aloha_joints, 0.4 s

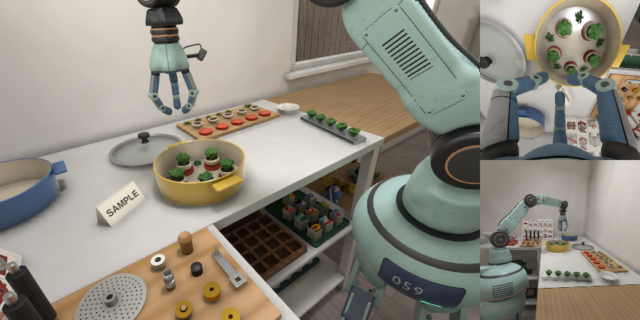R joints 82 34 61 11 83 -128, 106 -583 202, 0 0 -100, 70 71 0, 33, tips 0 -29 145, 19 11 144, -19 11 144. Torso joints 154. Base. Camera 526 -88 395, -71 -52 -48, -57 82 -4
[1.423, 0.592, 1.069, 0.199, 1.449, -2.239, 0.23, 0.000, -0.029, 0.145, 0.019, 0.011, 0.144, -0.019, 0.011, 0.144, 0.154, 0.000, 0.000, 0.000]

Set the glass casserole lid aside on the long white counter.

[1.530, 0.824, 0.740, 0.194, 1.558, -2.186, 0.34, 0.000, -0.032, 0.146, 0.028, 0.016, 0.147, -0.028, 0.016, 0.147, 0.154, 0.000, 0.000, 0.000]
